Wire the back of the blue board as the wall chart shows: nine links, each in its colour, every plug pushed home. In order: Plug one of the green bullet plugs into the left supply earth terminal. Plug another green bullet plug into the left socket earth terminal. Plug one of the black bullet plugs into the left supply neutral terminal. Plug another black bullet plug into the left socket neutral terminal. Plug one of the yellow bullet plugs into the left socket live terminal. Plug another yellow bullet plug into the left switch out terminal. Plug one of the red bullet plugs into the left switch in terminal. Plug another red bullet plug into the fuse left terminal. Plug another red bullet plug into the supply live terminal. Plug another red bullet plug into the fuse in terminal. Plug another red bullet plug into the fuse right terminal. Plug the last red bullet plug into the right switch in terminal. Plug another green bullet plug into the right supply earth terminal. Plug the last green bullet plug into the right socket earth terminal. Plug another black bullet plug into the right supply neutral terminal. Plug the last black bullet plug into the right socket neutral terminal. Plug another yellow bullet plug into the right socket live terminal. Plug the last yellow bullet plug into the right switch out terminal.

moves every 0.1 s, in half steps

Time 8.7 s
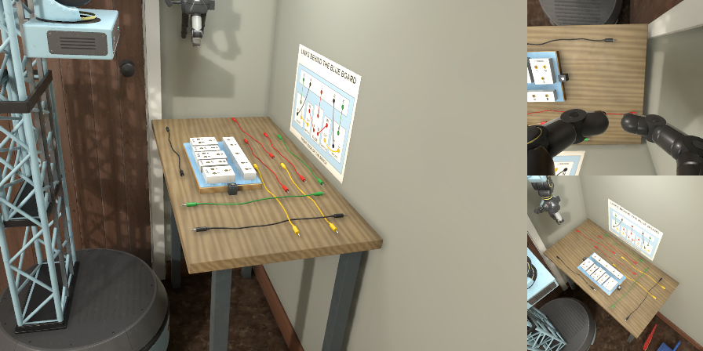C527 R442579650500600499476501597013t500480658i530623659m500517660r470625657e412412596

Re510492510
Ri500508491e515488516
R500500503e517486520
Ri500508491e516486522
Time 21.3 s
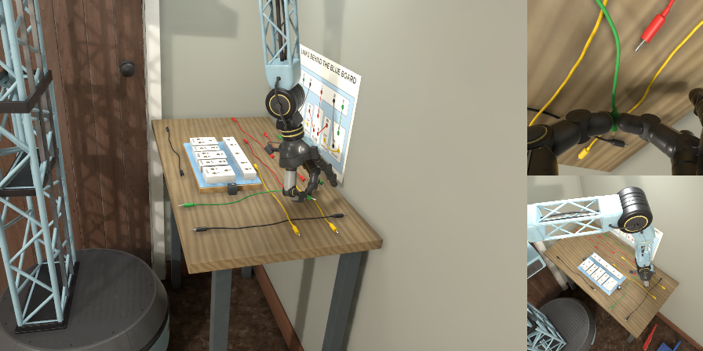C527 R538649515530595496565483574003t500485658i530597675m500512661r470596675e488471519

R477522468502556497500m500477485r500501500
R486522479501532498500
R493516492500512500500t500515490i500499500m500476483r500498501
R498508499
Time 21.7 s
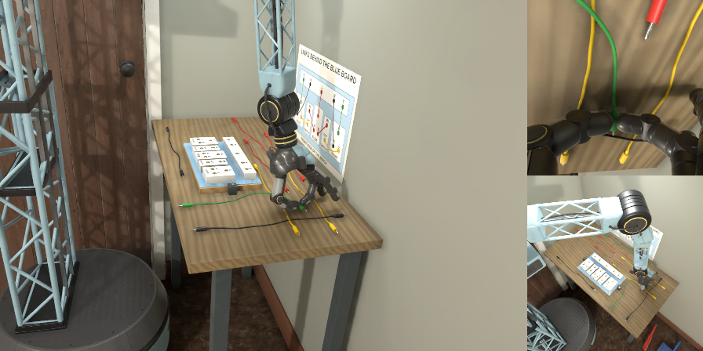C527 R534654510529595489583480552003t500485658i530597675m500511661r470597675e489475520

Rt500514491i500498501m500477484r500497501
Rt500511493i500496502m500482488r500496502
Rt500508495i500495502m500487492r500495502
Rt500507496i500497501m500488493r500498501
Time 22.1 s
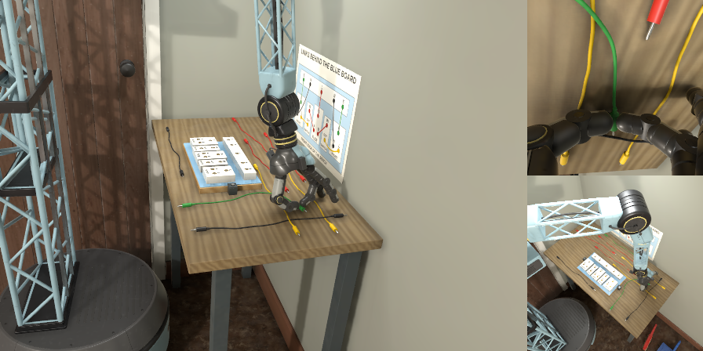C527 R534654510529595489583481553003t500485658i530594677m500511661r470593677e489475521

hold
Ri500502499r500501499
Rt500506496i500501499m500490494
Rt500502499i500501500m500496498
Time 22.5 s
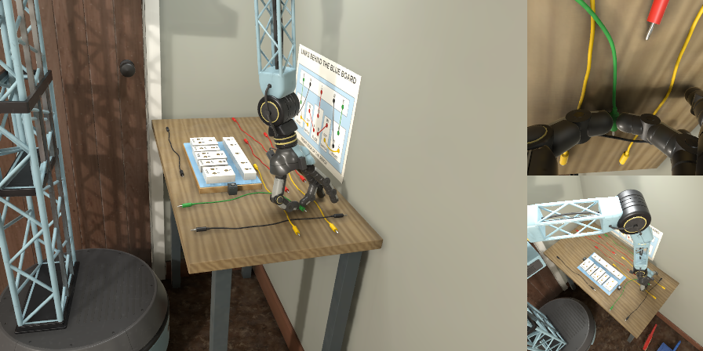C527 R534654510529595489583481553003t500485658i530593677m500511661r470593677e489475521

Rt500499500i500499501m500501500r500500501
hold
Rt500499500r500499501
Rt500497500i500510495m500504500r500510495
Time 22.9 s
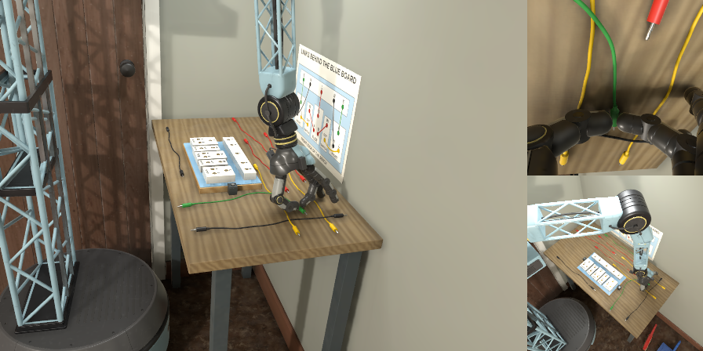C527 R534654510529595489583481553004t500484658i530592678m500512661r470593677e489475521

Rt500495500i500520489m500506500r500517491
Rt500496500i500523487r500517491
Ri500521486m500503499r500516490
Ri500513490r500513491
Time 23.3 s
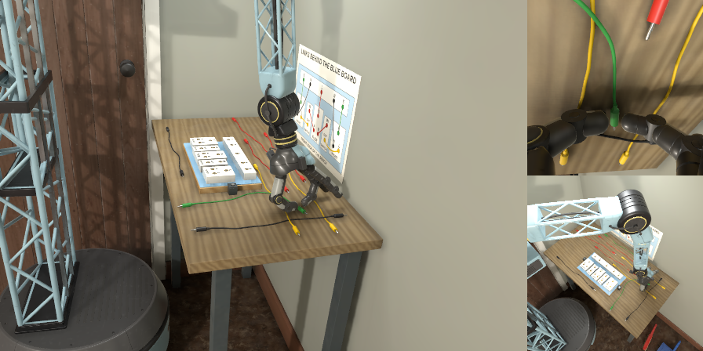C527 R534654510529595489583481553014t500480658i530616664m500517661r470611668e489475521

hold
Ri500505496r500506495
R500498500r500505496
R500488500r500505496
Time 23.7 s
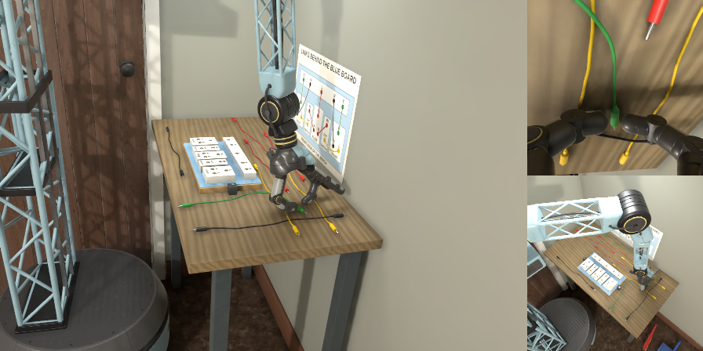C527 R534654510529595489583481553014t500480658i530622659m500518660r470620661e489475521

R500478500500498500500r500505496
R500482500496484499500i500501499
R497492500491464498500i500501499
R498496499484440495500
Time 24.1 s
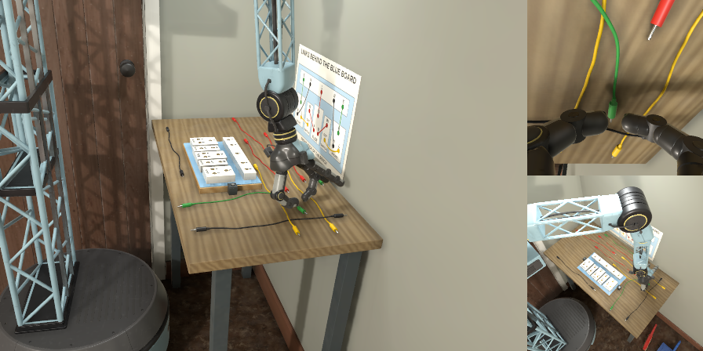C527 R534651510531594490575482564014t500480658i530624657m500518660r470624658e488472520

R497494498477420490500
R497494498481414488500e474504435
R497494498487418490500
R499496494491422496500
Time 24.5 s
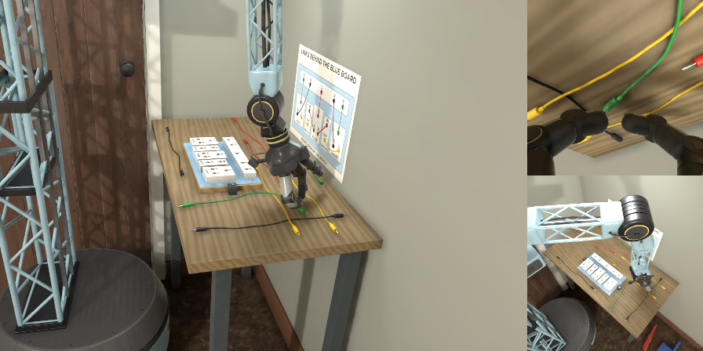C527 R534649510542591499523490597014t500480658i530625657m500518660r470625657e484472509

R501498498495426504500
R503496500496430512500
R502496497493432520500
R504496495488434523500e447534418
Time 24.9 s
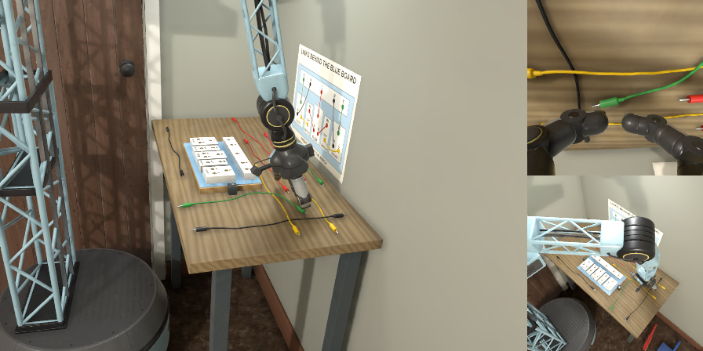C527 R534649511531594515469495595014t500480658i530625657m500518660r470625657e474475491

R505496496484434525500
R506496502477428530500e500532500
R506496502468422533500
R507498508460420533500
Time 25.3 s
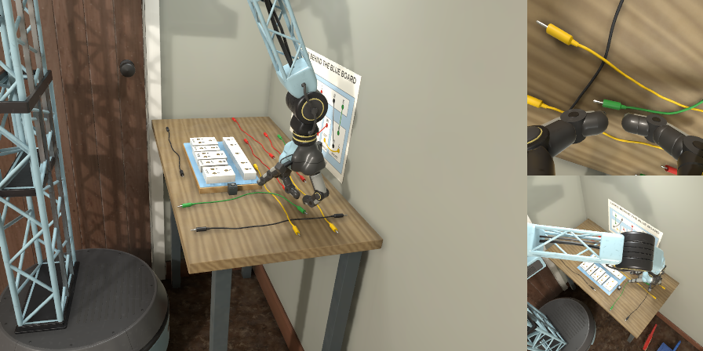C527 R534648510504600507424499565014t500480658i530625657m500518660r470625657e473480490

R504500511457422528500
R501502508456428522500
R500502507455432516500
R500502507456434512500e554496638
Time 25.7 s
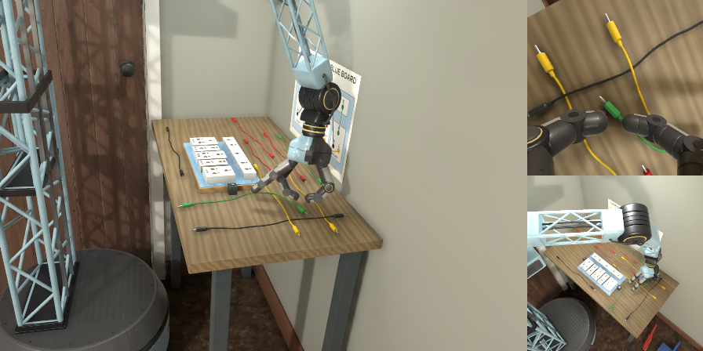C527 R535649510493596474401497515014t500480658i530625657m500518660r470625657e487479515

R498502509456438509500
R498502506458440506500
R498502506459444502500e527516643
R496504505461450496500
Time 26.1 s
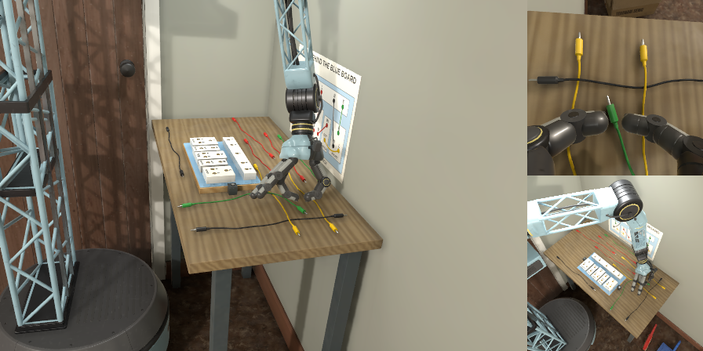C527 R534650510508585447405490471014t500480658i530625657m500518660r470625657e494480544

R496504505463454492500
R498502503470464493500e502536594
R498502503479474492500
R498502499489486494500
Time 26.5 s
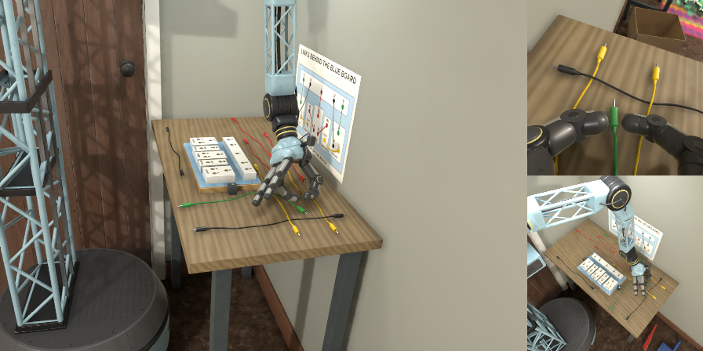C527 R535650511526573437415486449014t500480658i530625657m500518660r470625657e495486563

R497502500
hold
hold
hold
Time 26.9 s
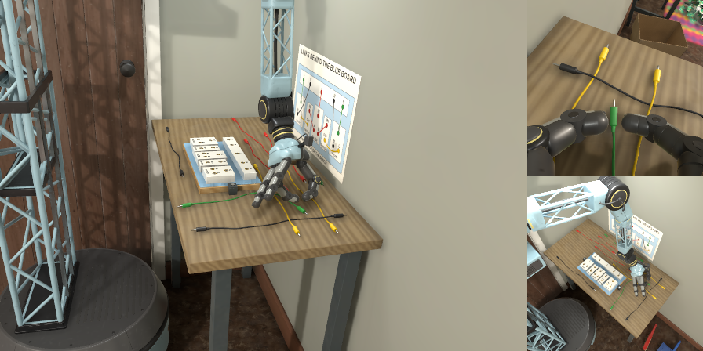C527 R534650511530570436417486446014t500480658i530625657m500518660r470625657e495487565

R500504497498500499500
R498508496
R495510496
R495510496500498500500
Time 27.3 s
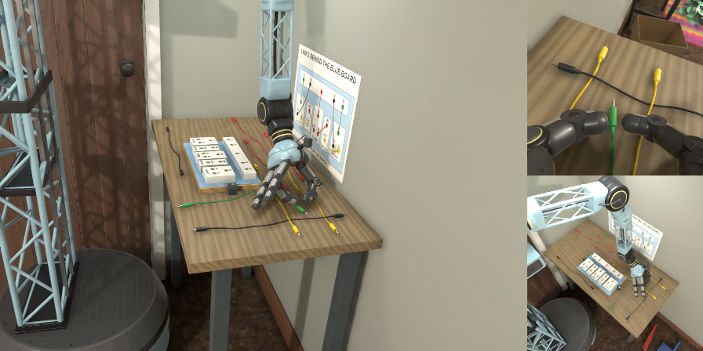C527 R534651510530570435417486446014t500480658i530625657m500518660r470625657e495489565

R497510498
R500510500
R500510500
R500510500
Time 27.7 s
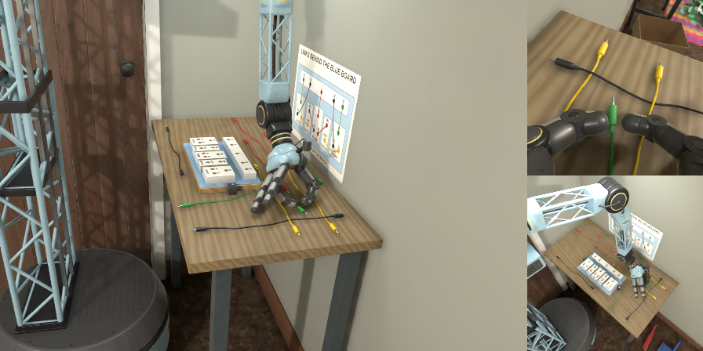C527 R534654510531570435417486445014t500480658i530625657m500518660r470625657e495491565

R500510500
R500510500e499510492
hold
R498500499
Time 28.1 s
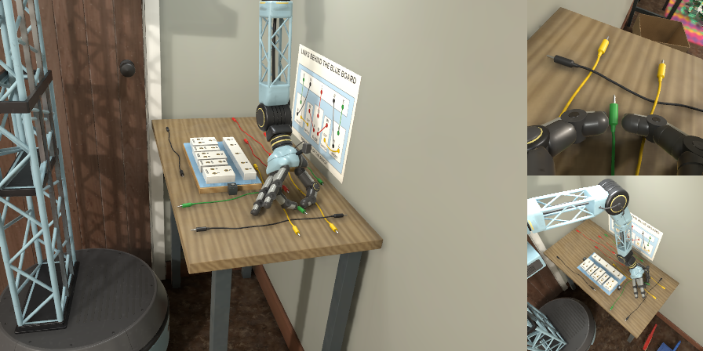C527 R534655510531570435417486445014t500481658i530625657m500518660r470625657e495492564

hold
hold
R500500500
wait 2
Rt500502500m500498500
Rt500505500m500495500
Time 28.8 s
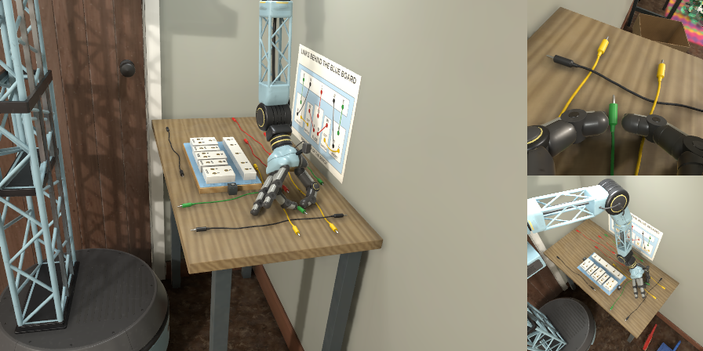C527 R534655510531570436417486445014t500480658i530625657m500518660r470625657e495492564

hold
Rt500504500m500495500
Rt500504500m500495500
Rt500504500m500495500
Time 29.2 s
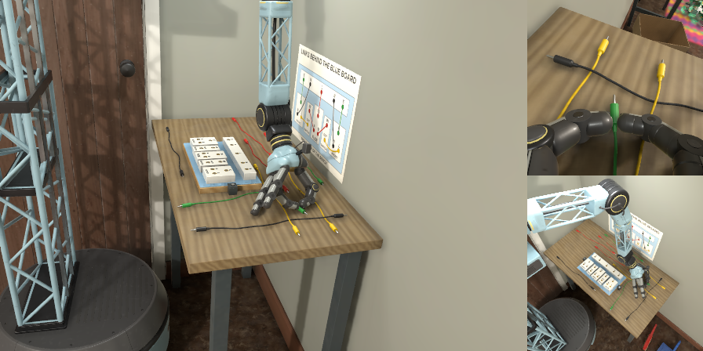C527 R534655510531570435417486445004t500485658i530625657m500512660r470625657e495492564

Rt500500499m500499499
Rt500505496i500496503m500490494r500496503
Rt500510492i500493506m500481487r500493506
Rt500514490i500493506m500477484r500493506
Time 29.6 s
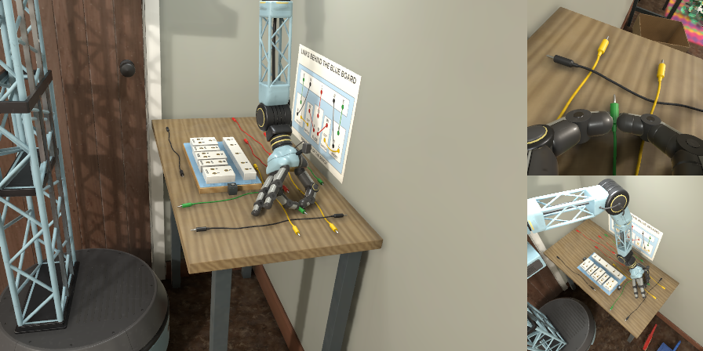C527 R534655510531570435417486445003t500485658i530621660m500512660r470621660e495492564

Ri500492506r500492506
Rt500515490i500492506m500476484r500492506
R500500500i500492506r500492506
Ri500492505r500492506
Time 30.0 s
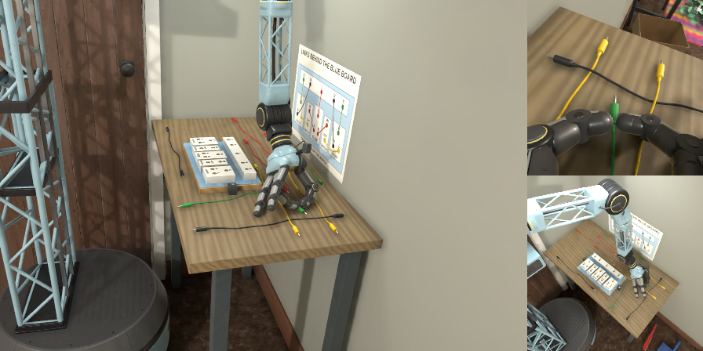C527 R534655510530570435417485445003t500485659i530612667m500511660r470617663e495492564

R500500500i500492505
R502496501t500516489i500492505r500492506
R502490501i500492505r500492505
R499482502i500493504r500492505
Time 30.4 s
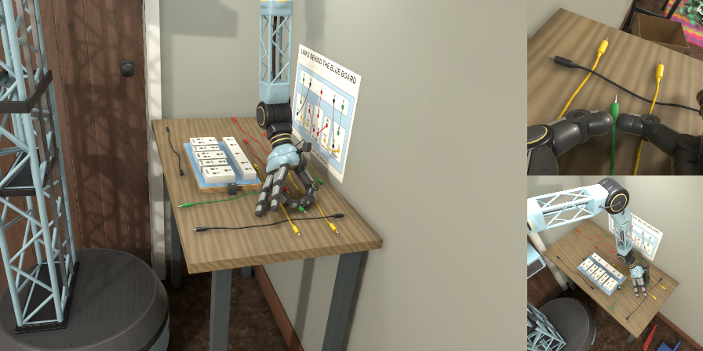C527 R534654510530570435417485445003t500485659i530603673m500511660r470612667e495491565

R496472505r500492505
R492464511r500492505
R492466514i500498501r500492505
R496478509
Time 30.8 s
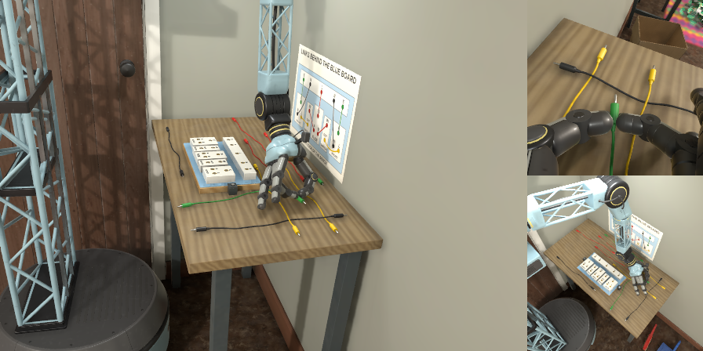C527 R532647512531570436417486445003t500485659i530599675m500511660r470602673e495484567

R498494503
hold
hold
hold
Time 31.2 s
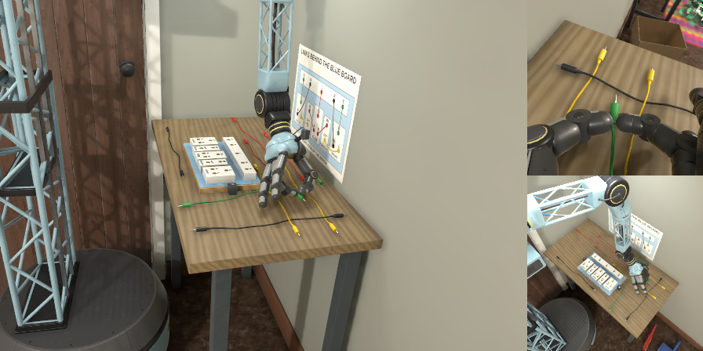C527 R532646512531570436417486445003t500485659i530598676m500511660r470599675e495483567

hold
hold
hold
hold
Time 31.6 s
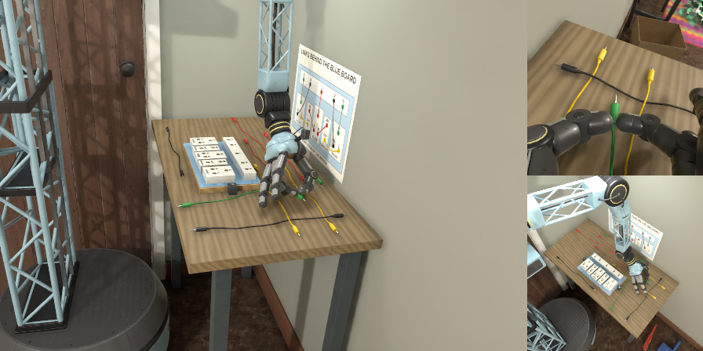C527 R532646512531570435417486445003t500485659i530598676m500511660r470599675e495483567

hold
hold
hold
hold
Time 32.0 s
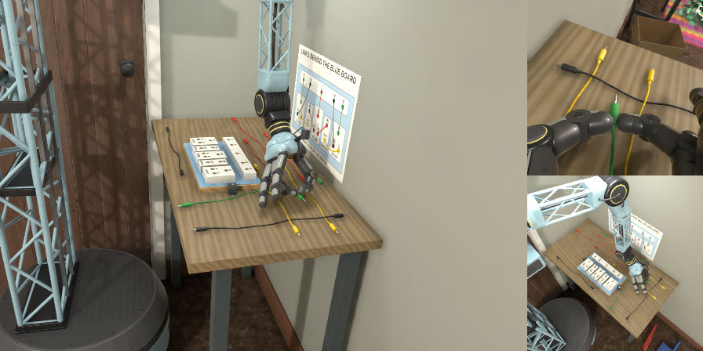C527 R532646512531570435417486445003t500485659i530598676m500511660r470599675e495483567

R499472502502502501500
R498442503506506502500
R499412504509508504500e498406533
R496396505512510507500e491386546
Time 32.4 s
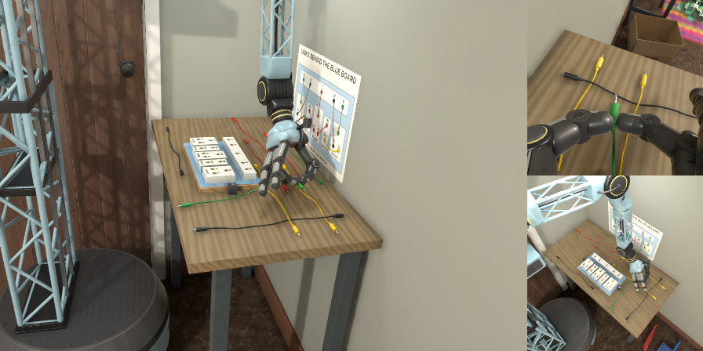C527 R532636513528573437416487448003t500485659i530598676m500511660r470599675e495471570

R498384513514512505500e486372519
R492382514515514504500e480368490
R488384516516514505500e473370480
R485388524518514506500e465372476
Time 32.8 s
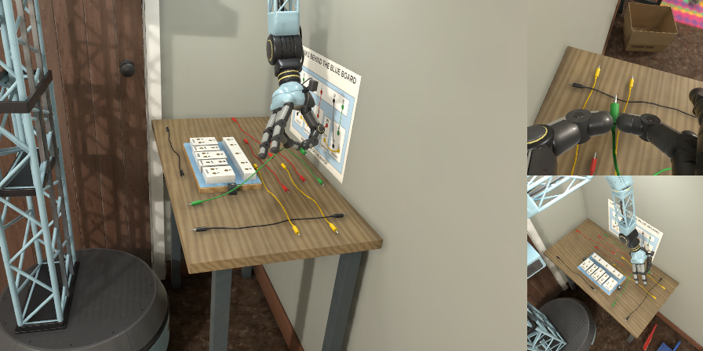C527 R530611516521580443412490454003t500485659i530598676m500511660r470599675e491443571

R482390534518514506500e458374469
R478392543519516504500e452378461
R472392547520516503500e444380451
R469394554522514504500
